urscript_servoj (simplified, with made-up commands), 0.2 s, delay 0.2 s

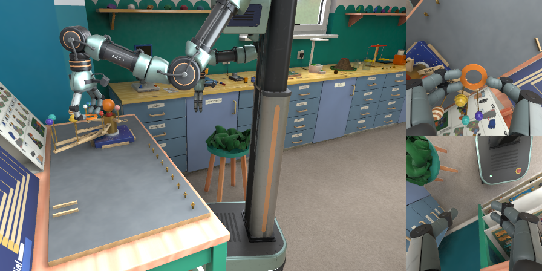R joints -46 4 130 0 -84 -80, 174 -255 46, 0 -4 -100, 13 99 -3, 60, tips 0 -39 146, 12 38 146, -12 38 146. L joints 27 5 86 5 -113 -107, 544 272 178, 0 0 -100, 28 96 0, 38, tips 0 28 130, 12 -28 131, -12 -27 130. Torso joints 798. Base. Camera 231 1138 477, -5 -92 -39, -100 5 1
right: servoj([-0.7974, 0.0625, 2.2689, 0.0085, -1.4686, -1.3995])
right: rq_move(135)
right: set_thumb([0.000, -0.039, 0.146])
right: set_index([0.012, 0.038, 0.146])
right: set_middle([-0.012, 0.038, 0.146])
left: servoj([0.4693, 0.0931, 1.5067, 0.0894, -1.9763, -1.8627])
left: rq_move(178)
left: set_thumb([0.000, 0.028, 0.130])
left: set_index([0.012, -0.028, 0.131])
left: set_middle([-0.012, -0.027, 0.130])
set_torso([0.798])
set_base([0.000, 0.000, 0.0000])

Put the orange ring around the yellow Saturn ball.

right: servoj([-0.8002, 0.0619, 2.2705, 0.0083, -1.4668, -1.3998])
right: rq_move(134)
left: servoj([0.6833, -0.0264, 1.2124, -0.0234, -1.8901, -1.8462])
left: rq_move(208)
left: set_thumb([0.000, 0.022, 0.128])
left: set_index([0.012, -0.023, 0.129])
left: set_middle([-0.012, -0.023, 0.129])
